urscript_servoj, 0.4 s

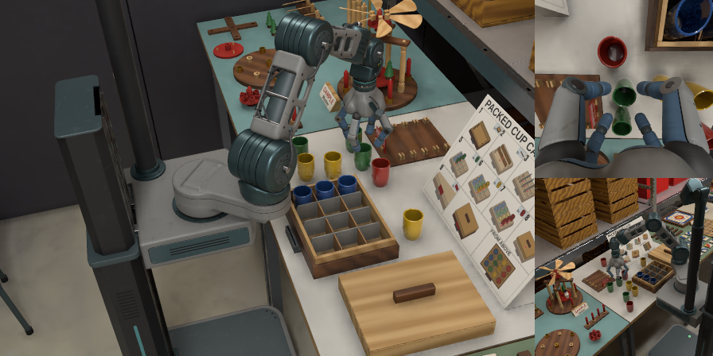R joints 40 -79 32 95 0 53 -97, 513 158 101, 0 0 -100, -72 70 0, 64, tips 0 -41 157, 41 0 157, 0 42 157, -42 0 158. Torso joints 589. Base. Camera -5 -1197 1142, 14 77 -63, 97 -24 -7
servoj([0.6917, -1.3766, 0.5518, 1.6585, 0.0044, 0.9335, -1.6915])
rq_move(154)
set_thumb([0.000, -0.041, 0.157])
set_index([0.041, 0.000, 0.157])
set_middle([0.000, 0.042, 0.157])
set_ring([-0.042, 0.000, 0.158])
set_torso([0.589])
set_base([0.000, 0.000, 0.0000])

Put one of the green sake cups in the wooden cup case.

servoj([0.6973, -1.3801, 0.6083, 1.6855, 0.0043, 0.8443, -1.6932])
rq_move(175)
set_thumb([0.000, -0.034, 0.157])
set_index([0.033, 0.000, 0.157])
set_middle([0.000, 0.035, 0.157])
set_ring([-0.033, 0.000, 0.157])
set_base([0.000, 0.000, -0.0001])
